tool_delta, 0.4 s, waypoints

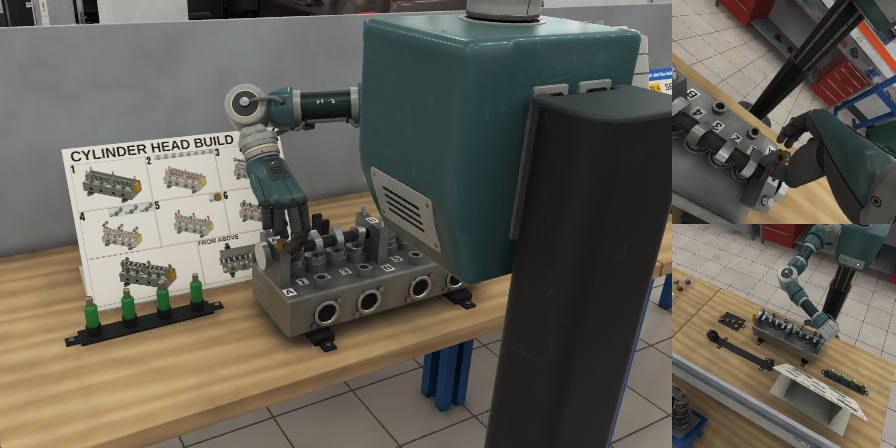R -68 467 956, 0 100 0, 54 0 -84, 30, tips 22 25 124, 24 70 125, 6 70 125, -10 41 66, -22 40 59. Base. Camera 640, 1 42 91, 100 -3 0

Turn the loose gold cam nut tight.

R496500500500499405501t490499500i500501500m500500500r500500500l500500500 B500500501
